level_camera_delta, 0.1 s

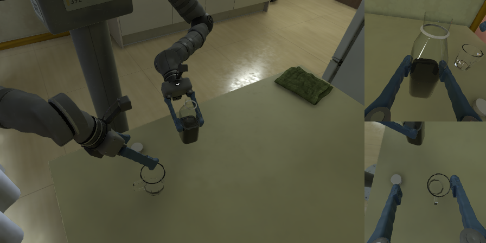R -108 548 400, 44 83 33, 71 -9 -70, 108. L 38 599 549, 33 35 -88, -94 0 -35, 56. Camera 703, 2 73 68, 100 -2 0

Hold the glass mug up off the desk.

R510510464514513495500 L500499500500500500496
